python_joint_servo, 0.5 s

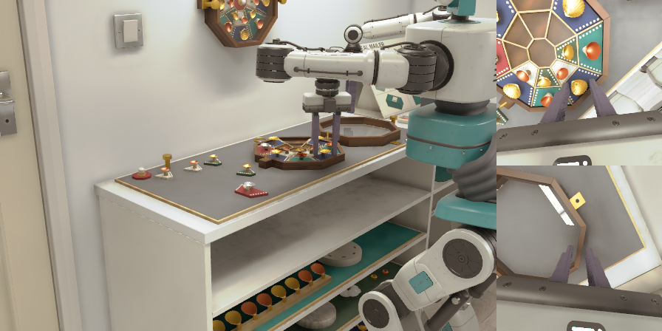R joints 103 35 -112 71 105 -80 -16, 569 -263 74, 0 0 -100, 75 -66 0, 27. L joints 93 38 -98 119 89 -83 42, 374 127 47, 0 0 -100, -63 -78 0, 43. Torso joints 257. Base. Camera -614 1419 550, 67 -67 -32, -71 -71 -1
right.servo_j([1.793, 0.619, -1.959, 1.243, 1.829, -1.388, -0.282])
right.gripper.move(0.027)
left.servo_j([1.619, 0.667, -1.711, 2.077, 1.548, -1.456, 0.728])
left.gripper.move(0.043)
torso.move(0.257)
base.move(0.000, 0.000, 0.000)

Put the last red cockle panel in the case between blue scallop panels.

left.servo_j([1.632, 0.669, -1.698, 2.079, 1.567, -1.469, 0.726])
left.gripper.move(0.039)
